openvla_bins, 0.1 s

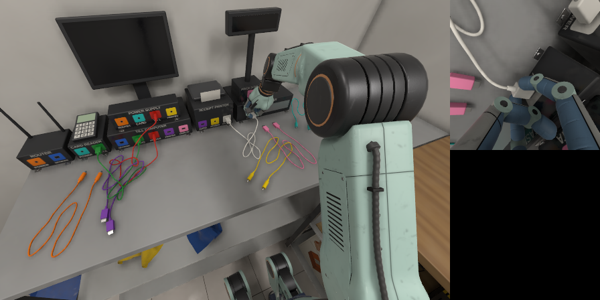R 124 -158 764, -15 37 92, -34 -89 30, 24, tips 0 27 99, 14 -9 141, -14 -8 141. Base. Head -21 47. Camera 491, 0 -68 -73

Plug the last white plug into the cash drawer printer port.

127 128 127 128 128 128 15 128 128 128 128 128 128 128 128 128 128 128 128 128 128
